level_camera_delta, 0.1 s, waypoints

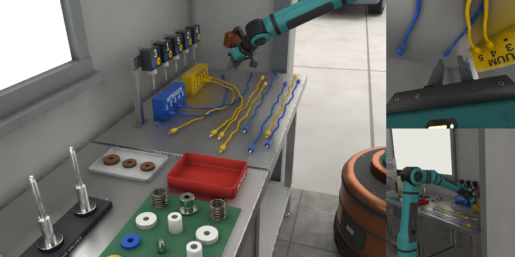R 145 475 1570, -40 75 53, -81 0 -59, 30. Camera 1349, -2 44 90, 100 6 0

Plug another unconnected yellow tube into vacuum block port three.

R542502503499539500500
